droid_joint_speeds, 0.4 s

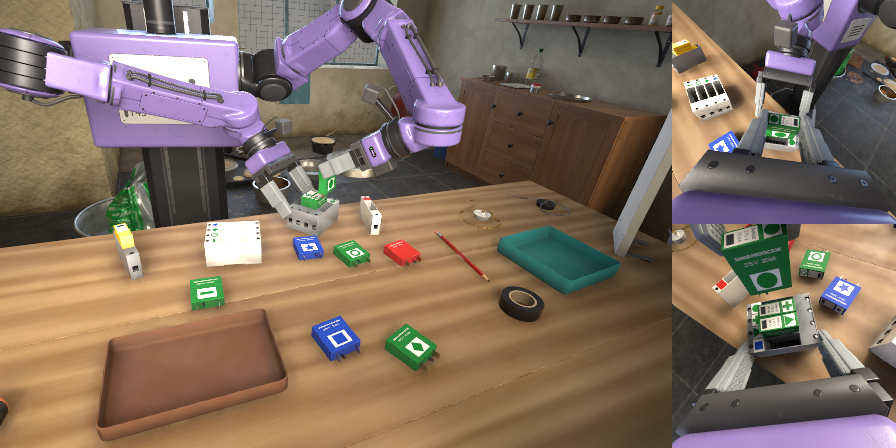R joints 100 -12 77 95 39 64 56, 383 268 40, 43 52 -74, 77 -64 0, 89. L joints 139 38 4 80 50 -130 87, 429 325 134, -54 -65 -54, -77 64 0, 44. Torso joints 624. Camera 1096 146 382, -85 25 -47, 24 97 7

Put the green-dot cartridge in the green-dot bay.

[0.00, 0.00, 0.00, 0.00, 0.00, 0.00, 0.00, 0.17, -0.12, -0.01, 0.02, -0.02, -0.07, 0.08, -0.12, 0.68, 0.000]
